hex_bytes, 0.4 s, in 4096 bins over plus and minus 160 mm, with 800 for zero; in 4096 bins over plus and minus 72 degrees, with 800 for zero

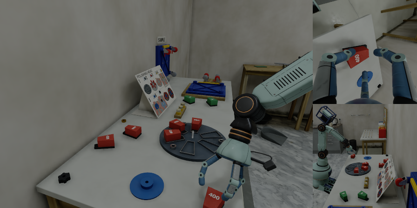R 186 416 387, -35 83 -43, -84 -48 -24, 67, tips 0 -34 147, 28 16 146, -51 29 147. Base. Camera 499, 0 36 93, 100 0 0

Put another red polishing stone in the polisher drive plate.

7A378C8C97FF7F4826875800800800800800800800800800800800800
